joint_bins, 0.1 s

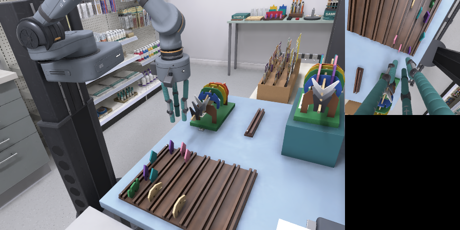R joints 87 -93 46 95 -11 45 -148, 472 -113 948, 0 1 -100, -62 -78 -1, 28. Torso joints 853. Base. Camera 696 -759 1342, -31 81 -49, 95 30 -9

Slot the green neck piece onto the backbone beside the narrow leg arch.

134 130 129 131 129 123 136 56 128 128 128 128
